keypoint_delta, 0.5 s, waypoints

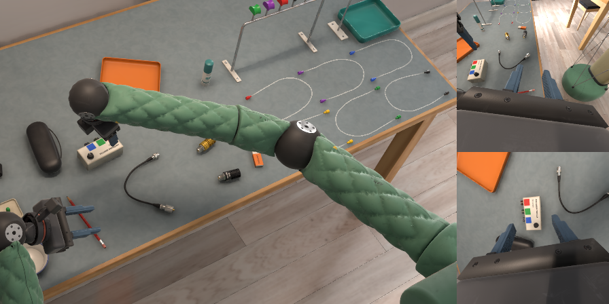R -86 1449 1012, 12 95 28, 72 11 -69, 74. L -85 1421 743, 78 44 44, 37 24 -90, 40. Camera 2396, 13 82 55, 99 -16 0

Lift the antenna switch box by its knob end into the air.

R446554504525513480506494462 L512506526500506483507509486
